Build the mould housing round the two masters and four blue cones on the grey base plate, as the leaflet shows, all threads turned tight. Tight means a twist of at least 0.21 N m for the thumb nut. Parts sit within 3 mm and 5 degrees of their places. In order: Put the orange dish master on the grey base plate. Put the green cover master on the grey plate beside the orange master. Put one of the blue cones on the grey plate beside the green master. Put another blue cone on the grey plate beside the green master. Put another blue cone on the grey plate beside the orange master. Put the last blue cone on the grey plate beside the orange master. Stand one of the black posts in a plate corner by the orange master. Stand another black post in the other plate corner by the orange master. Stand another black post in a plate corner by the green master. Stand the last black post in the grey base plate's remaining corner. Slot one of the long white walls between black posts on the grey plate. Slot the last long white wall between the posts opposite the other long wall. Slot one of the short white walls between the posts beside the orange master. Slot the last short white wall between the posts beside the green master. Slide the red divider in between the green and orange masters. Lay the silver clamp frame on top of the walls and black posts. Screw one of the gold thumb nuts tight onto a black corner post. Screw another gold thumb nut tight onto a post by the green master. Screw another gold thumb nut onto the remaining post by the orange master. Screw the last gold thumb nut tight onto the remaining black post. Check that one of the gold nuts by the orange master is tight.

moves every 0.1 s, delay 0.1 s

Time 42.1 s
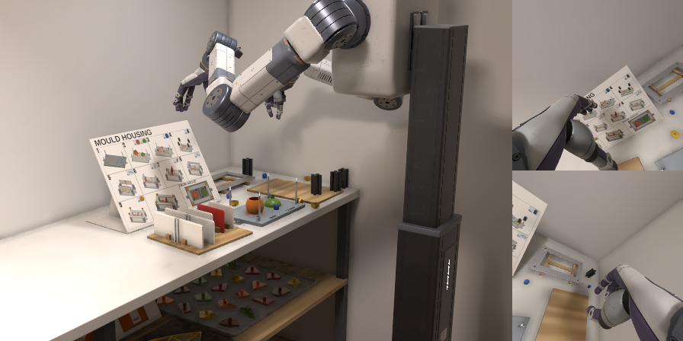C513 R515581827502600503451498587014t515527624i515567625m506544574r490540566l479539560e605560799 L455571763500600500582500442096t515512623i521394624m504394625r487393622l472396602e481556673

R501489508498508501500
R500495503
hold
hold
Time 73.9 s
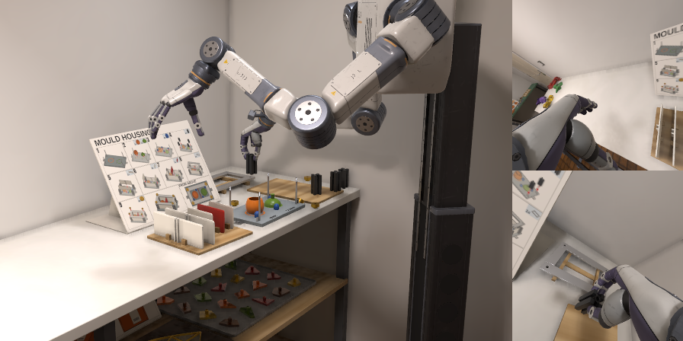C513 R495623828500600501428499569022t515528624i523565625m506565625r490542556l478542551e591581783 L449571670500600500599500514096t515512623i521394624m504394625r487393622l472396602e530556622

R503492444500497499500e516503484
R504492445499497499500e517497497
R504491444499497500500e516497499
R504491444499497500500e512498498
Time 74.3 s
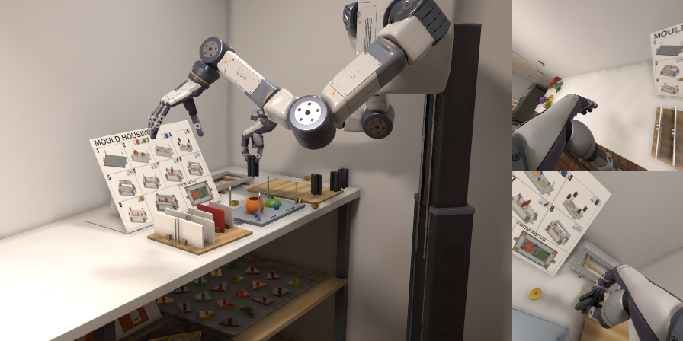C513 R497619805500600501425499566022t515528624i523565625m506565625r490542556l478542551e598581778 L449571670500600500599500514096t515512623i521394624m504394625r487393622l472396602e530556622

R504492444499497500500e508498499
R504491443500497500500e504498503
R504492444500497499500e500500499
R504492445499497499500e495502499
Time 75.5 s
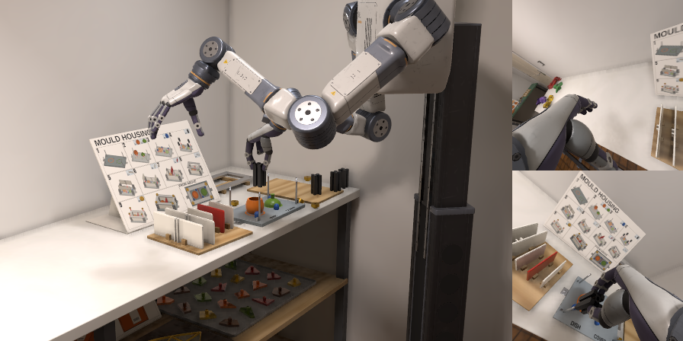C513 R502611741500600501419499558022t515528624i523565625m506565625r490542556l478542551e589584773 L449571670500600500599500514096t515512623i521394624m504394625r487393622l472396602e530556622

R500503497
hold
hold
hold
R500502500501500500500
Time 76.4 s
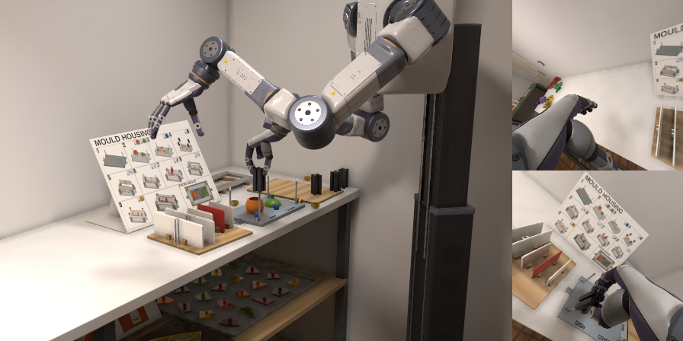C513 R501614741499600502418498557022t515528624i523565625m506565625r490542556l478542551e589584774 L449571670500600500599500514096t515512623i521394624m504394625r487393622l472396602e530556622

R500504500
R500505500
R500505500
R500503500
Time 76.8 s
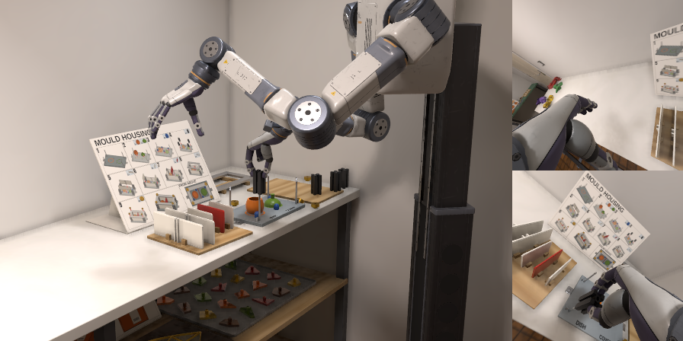C513 R501616741499600502418498557022t515528624i523565625m506565625r490542556l478542551e589584774 L449571670500600500599500514096t515512623i521394624m504394625r487393622l472396602e530556622

hold
hold
R500510500
R500522500
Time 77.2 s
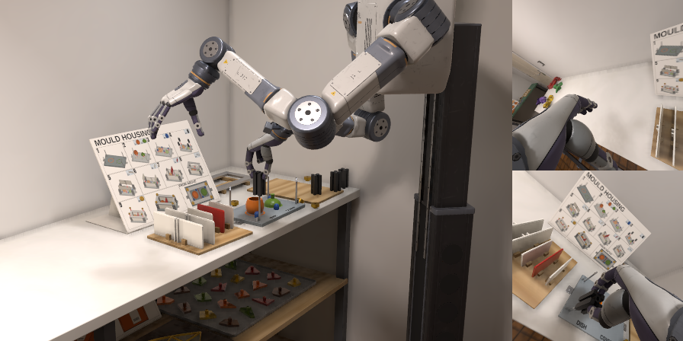C513 R501617741499600502418498557022t515528624i523565625m506565625r490542556l478542551e589584774 L449571670500600500599500514096t515512623i521394624m504394625r487393622l472396602e530556622

R501529500
R501531500
R500529500e501499502
R500524500
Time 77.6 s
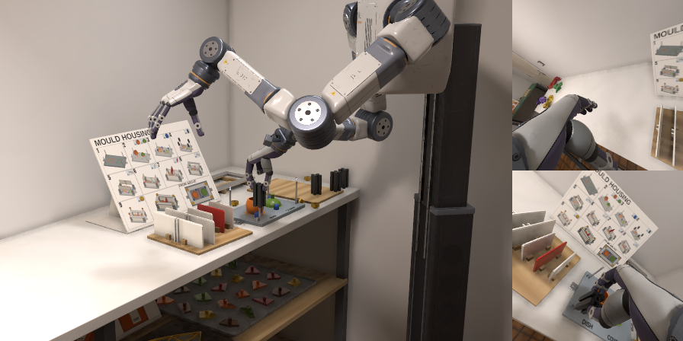C513 R502629741499600503418498557022t515528624i523565625m506565625r490542556l478542551e591584774 L449571670500600500599500514096t515512623i521394624m504394625r487393622l472396602e530556622

R500517500
R500512500
R500508500
R500506500
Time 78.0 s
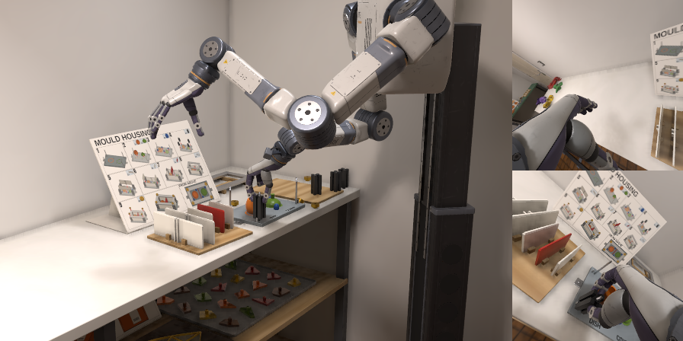C513 R502636741499600503418498557022t515528624i523565625m506565625r490542556l478542551e591584774 L449571670500600500599500514096t515512623i521394624m504394625r487393622l472396602e530556622

R500504500
hold
hold
Rt500517495i499491497m500492497
R500499500t500506499i500497499m500497499
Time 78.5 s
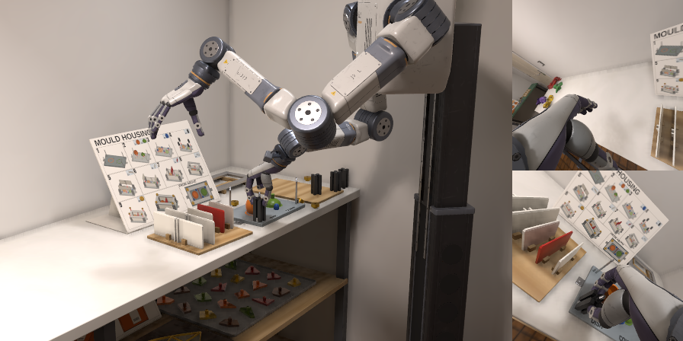C513 R502637741499600502418498557022t515528624i523565625m506565625r490542556l478542551e591584774 L449571670500600500599500514096t515512623i521394624m504394625r487393622l472396602e530556622

Rt500499500i500501500m500501500
Rt500497500i500504500m500503500
Rt500496500i500505500m500505500
Rt500494500i500507500m500507500r500500503l501498502
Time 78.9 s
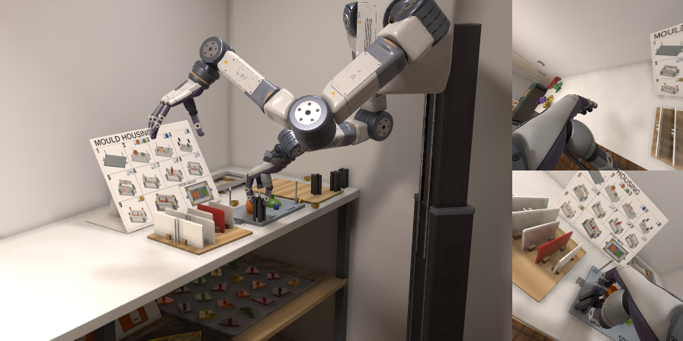C513 R502637741499600502418498557027t515525624i523568625m506567625r490542556l478542551e591584774 L449571670500600500599500514096t515512623i521394624m504394625r487393622l472396602e530556622

Ri500505500r500499504l501497503
Rt500497500i500502500m500503500r500498507l500498505
Rr500500504
Rr500500504l500500502
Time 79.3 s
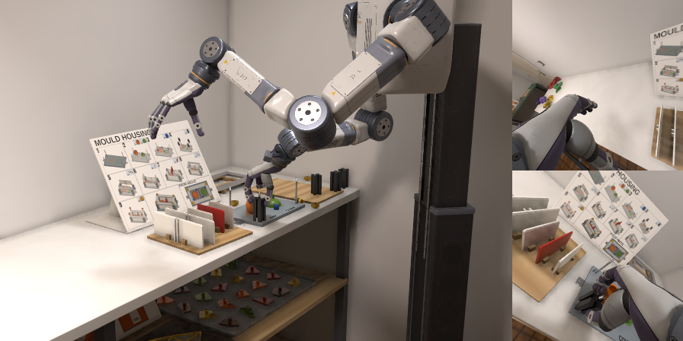C513 R502637741499600502418498557038t515520625i523573625m506573625r490541561l478539555e591584774 L449571670500600500599500514096t515512623i521394624m504394625r487393622l472396602e530556622

R500499500r500500502l501500502
Rr500500502
Rr500500502
Rl500500502
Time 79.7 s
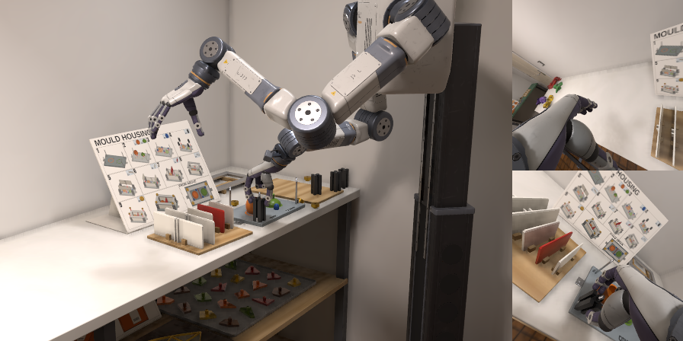C513 R502637741499600502418498557038t515520625i523573625m506573625r490541565l479539558e591584774 L449571670500600500599500514096t515512623i521394624m504394625r487393622l472396602e530556622

Rr500499501
R500498500r500499501
R500489500
R500480500
R500476500
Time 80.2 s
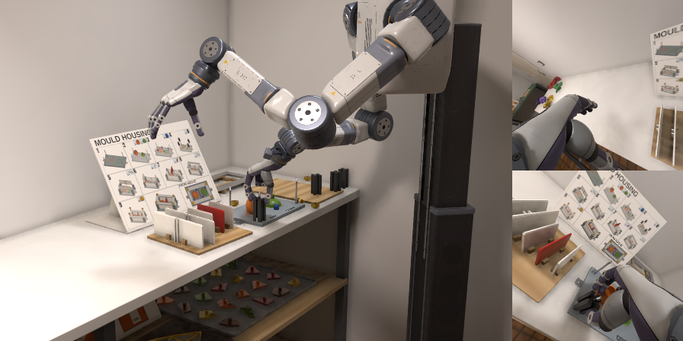C513 R502632741499600502418498557038t515520625i523573625m506573625r490540566l478539559e591584774 L449571670500600500599500514096t515512623i521394624m504394625r487393622l472396602e530556622

R500479500
R500487500
hold
hold
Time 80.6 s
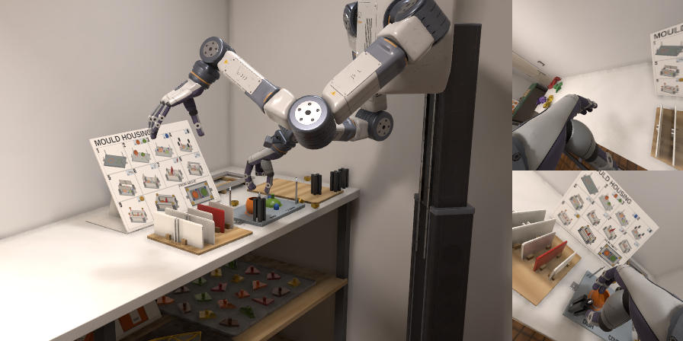C513 R502626741499600502418498557038t515520625i523573625m506573625r490540566l478539559e591584774 L449571670500600500599500514096t515512623i521394624m504394625r487393622l472396602e530556622

hold
Re491499511
R500500499e479496526
Re470492534
Re467490534
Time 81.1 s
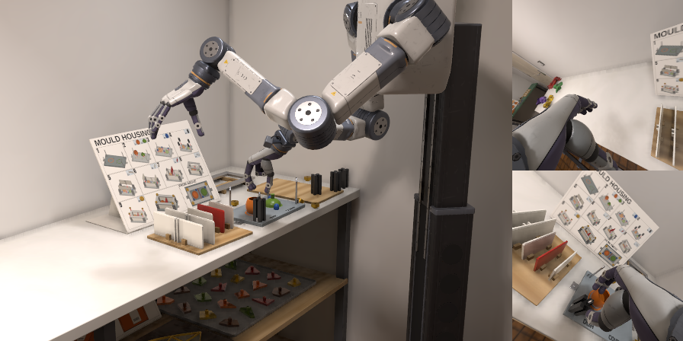C513 R502626740498600503418497557038t515520625i523573625m506573625r490540566l478539559e584582783 L450571670500600500599500514096t515512623i521394624m504394625r487393622l472396602e530556622

Re466489531
Re465487528
Re465485525
Re470486519
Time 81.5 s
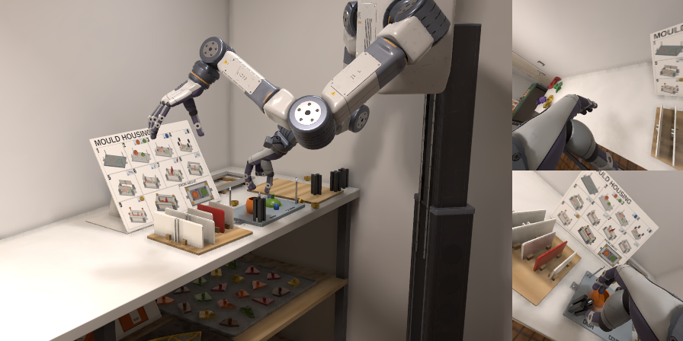C513 R502626741498600503418497557038t515520625i523573625m506573625r490540566l478539559e570577794 L449571670500600500599500514096t515512623i521394624m504394625r487393622l472396602e530556622

hold
hold
hold
hold
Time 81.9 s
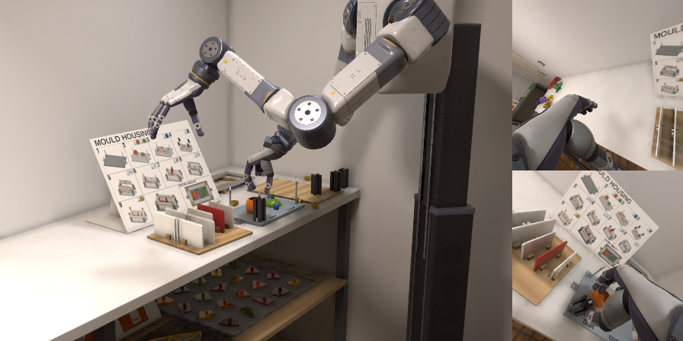C513 R502627741499600503418498557038t515520625i523573625m506573625r490540566l478539559e566575797 L449571670500600500599500514096t515512623i521394624m504394625r487393622l472396602e530556622

R501487502t500498500i501503500m500502500
R504476507501501499500e496495509
R512476523504505494500
R522485539508510489500
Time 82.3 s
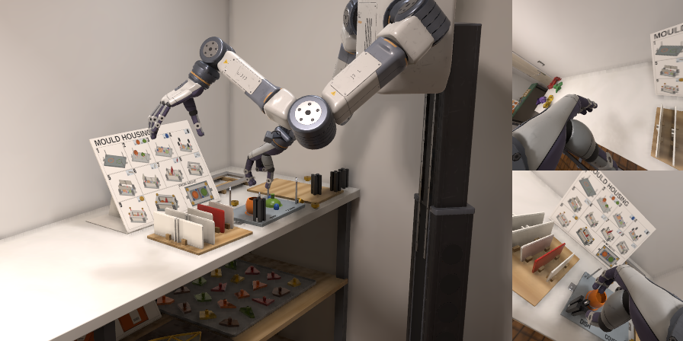C513 R503620743500600504418498558041t514519625i524575625m506575625r490540566l478539559e565573800 L449571670500600500599500514096t515512623i521394624m504394625r487393622l472396602e530556622

R528494549510512486500
R529498551510512486500
R524500542508510489500
R517501531506508492500e506489513
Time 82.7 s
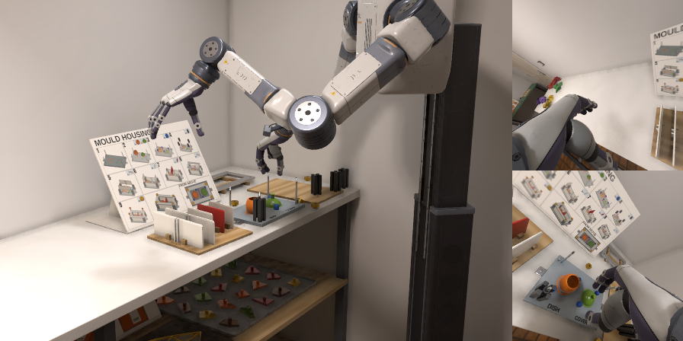C513 R515617763519597515429504570042t514518625i524575625m506575625r490540566l478539559e570568808 L449571670500600500599500514096t515512623i521394624m504394625r487393622l472396602e530556622

R514501525505506493500e505492510
R512501522505505494500e522505495
R515501527506507493500e553523469
R523501540508510490500e567528452
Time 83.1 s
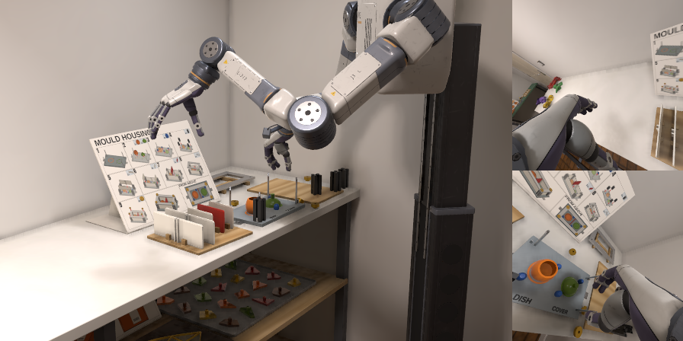C513 R520618773530594519436505577042t514518625i524575625m506575625r490540566l478539559e581570805 L449571670500600500599500514096t515512623i521394624m504394625r487393622l472396602e530556622

R531501551510512487500e559520453
R532501555511513486500e542511463
R531503556511513486500e528506473
R530505555511513486500e517504481
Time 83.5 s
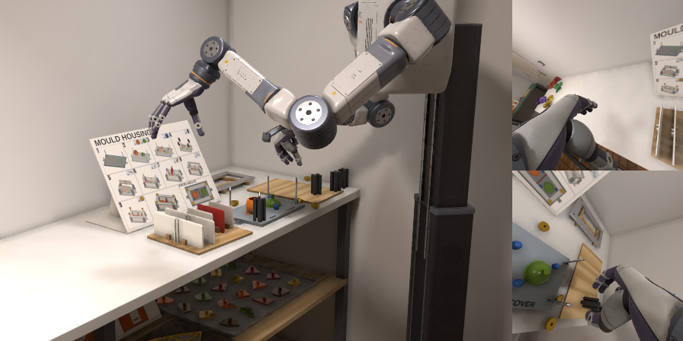C513 R533617794550584523452505587042t514518625i524575625m506575625r490540566l478539559e600576789 L450570670500600500599500514096t515512623i521394624m504394625r487393622l472396602e530556622

R526511548510511487500e510504484
R520522536508508491500e505507479
R513531522505504495500e502509474
R506531509e500508477
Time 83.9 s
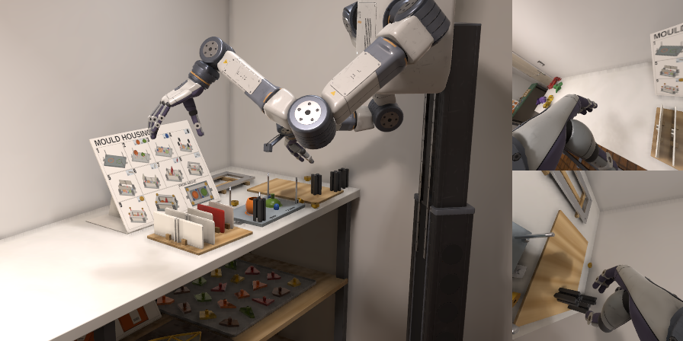C513 R544624812566572523465501594042t514518625i524575625m506575625r490540566l478539559e603579781 L449571670500600500599500514096t515512623i521394624m504394625r487393622l472396602e530556622

R501523502
R499512500501500500500
hold
hold
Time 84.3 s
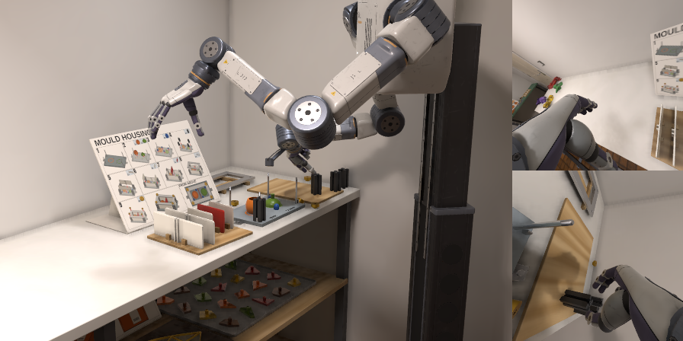C513 R544631813567571524466500594042t514518625i524575625m506575625r490540566l478539559e602580778 L449571670500600500599500514096t515512623i521394624m504394625r487393622l472396602e530556622

R500500499
hold
hold
hold
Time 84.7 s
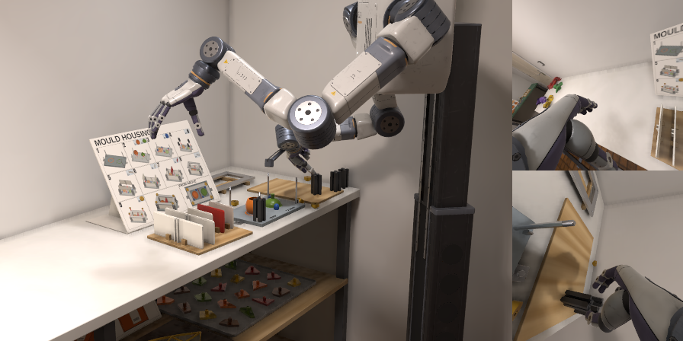C513 R544631813566571524466500594042t514518625i524575625m506575625r490540566l478539559e602580778 L449571670500600500599500514096t515512623i521394624m504394625r487393622l472396602e530556622

R500500499
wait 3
R506508503
R513516505
R516518505
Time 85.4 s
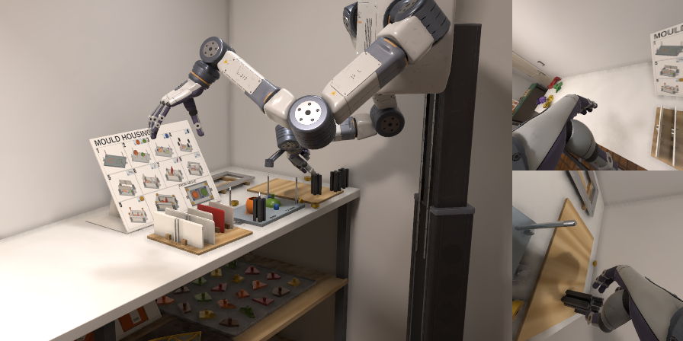C513 R546633814567570524466500594042t514518625i524575625m506575625r490540566l478539559e604580777 L449571670500600500599500514096t515512623i521394624m504394625r487393622l472396602e530556622

R513514505t501506500i500495500m500495500
R508508503
R503503501t500506500i500495500m500495500
Rt500505500i500495500m500495500
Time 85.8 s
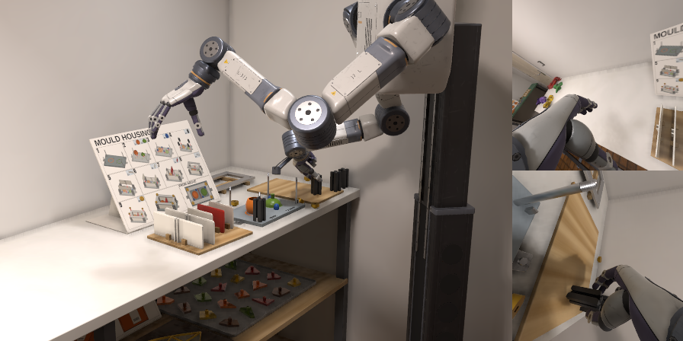C513 R551638815567571524466500594033t515523625i524571625m506571625r490540566l478539559e606579777 L449571670500600500599500514096t515512623i521394624m504394625r487393622l472396602e530556622

Rt500504500i500495500m500495500
R500500501t500504500i500495500m500495500
Rt500505500i500495500m500494500
Rt500506499i499498500m500498499
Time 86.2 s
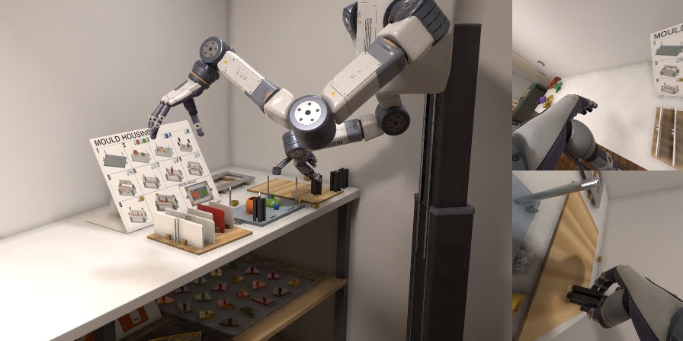C513 R551639815566571524466500594025t515526625i524567626m506566626r490540566l478539559e607579777 L449571670500600500599500514096t515512623i521394624m504394625r487393622l472396602e530556622

Rt501514496i499494498m500494497r500500497l500501498
Rt502523492i498491496m500491495l501500497
Rt502523492i498489496m500489495r500500497l501501497
Ri498488497m500488496r500500497l501501498
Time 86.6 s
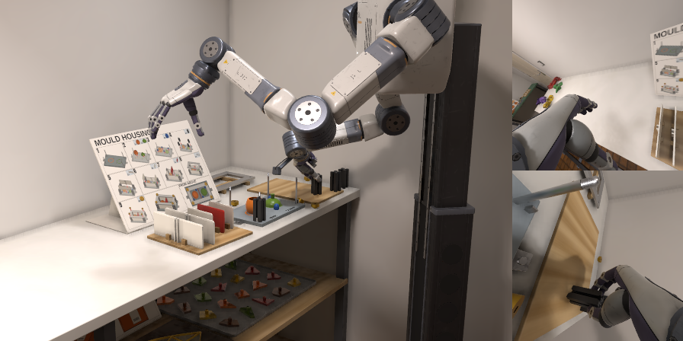C513 R551639815566571524466500594022t515529624i524566625m506566625r490540563l479539557e607579777 L449571670500600500599500514096t515512623i521394624m504394625r487393622l472396602e530556622

Rt502522493r500500497l501501498
Rl500500498
Rm499488495r500500497l500500498
hold
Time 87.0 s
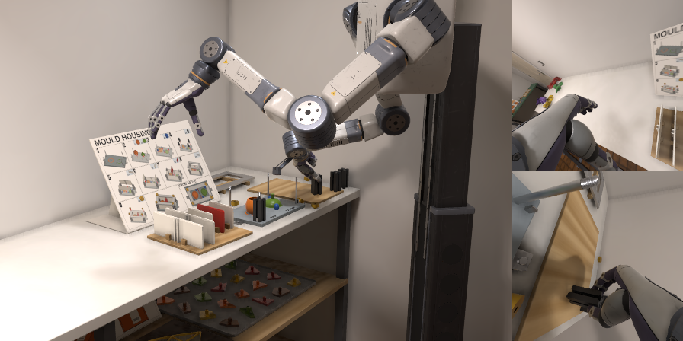C513 R551639815566571524466500594022t515529624i524566626m507566626r490540560l479540554e607579777 L449571670500600500599500514096t515512623i521394624m504394625r487393622l472396602e530556622

Rr500501497l500501498
hold
hold
R500487500r499501499l500501498
R497473498500499500500
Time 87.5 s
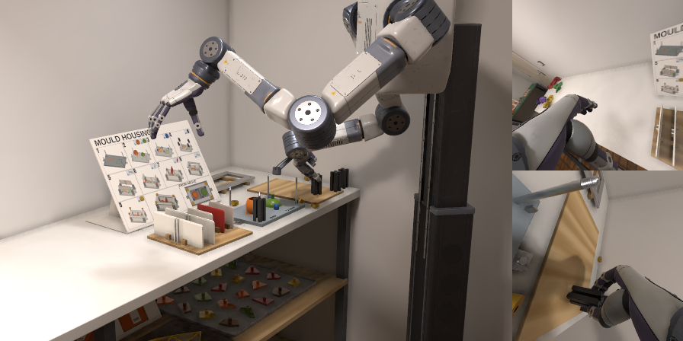C513 R551637815567571524466500594022t515529624i524566626m506565625r490541557l478541552e607579777 L449571670500600500599500514096t515512623i521394624m504394625r487393622l472396602e530556622

R487466489500497500500
R476468479500494500500r500501499
R465476470500491500500e478507501
R460485466500490499500
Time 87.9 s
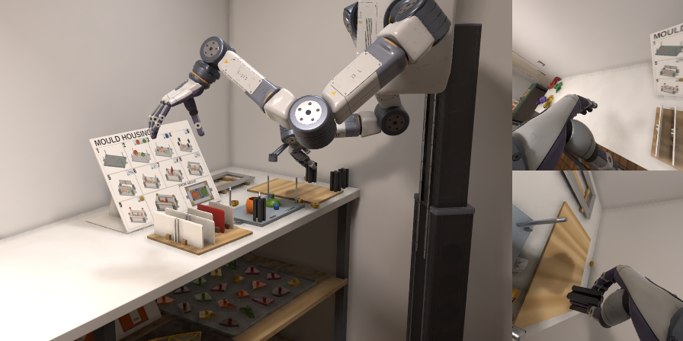C513 R542624808564571530458500591022t515529624i524566626m506565625r490542556l478542551e603580778 L450571670500600500599500514096t515512623i521394624m504394625r487393622l472396602e530556622

R457490464500490499500
R457490464500490500500
R457490463500490500500
R457490463500490500500
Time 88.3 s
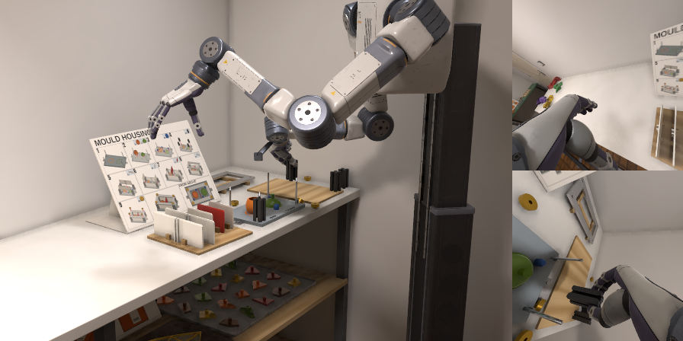C513 R524620793559571539445500584022t515529624i524566626m506565625r490542556l478542551e589584773 L449571670500600500599500514096t515512623i521394624m504394625r487393622l472396602e530556622

R457491463500489500500
R457491464500489500500e462504487
R458491464499490500500e462502486
R457490464499490500500
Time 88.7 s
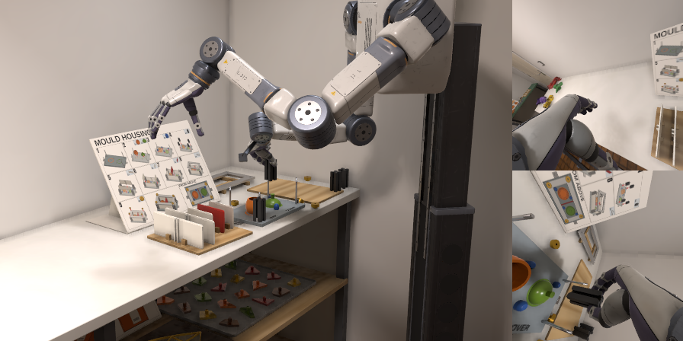C513 R505616778553570548433500574022t515529624i524566626m506565625r490542556l478542551e573586767 L449571670500600500599500514096t515512623i521394624m504394625r487393622l472396602e530556622

R458490464500490500500
R458490464500489500500
R458490464500489500500
R460492466499490500500
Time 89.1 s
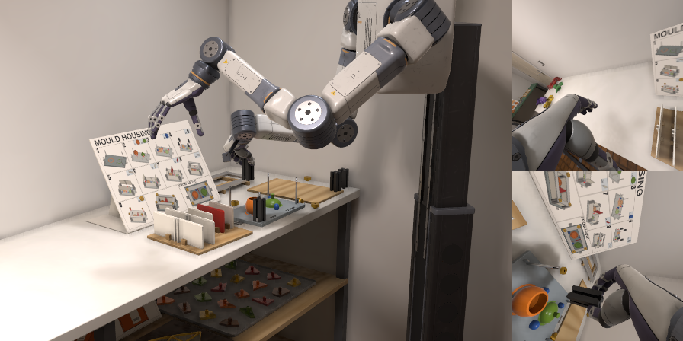C513 R487612763545570555423500563022t515529624i524566626m506565625r490542556l478542551e558585759 L449571670500600500599500514096t515512623i521394624m504394625r487393622l472396602e530556622

R470499475499493501500
R483506485499496501500
R493507494500498500500
hold
